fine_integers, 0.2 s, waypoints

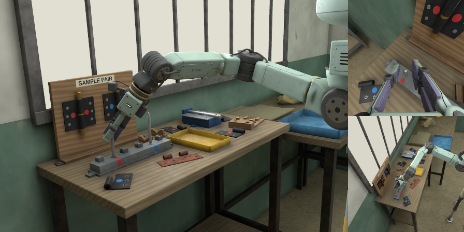R 634 521 102, 38 48 -79, 79 -61 1, 30. Base. Camera -300 841 390, 84 -49 -24, -51 -86 -4
63414,52138,10209,-24503,-12150,-8401,2998,0,0,0

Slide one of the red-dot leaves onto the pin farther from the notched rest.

63408,52137,10221,-24496,-12156,-8414,2995,-1,0,0
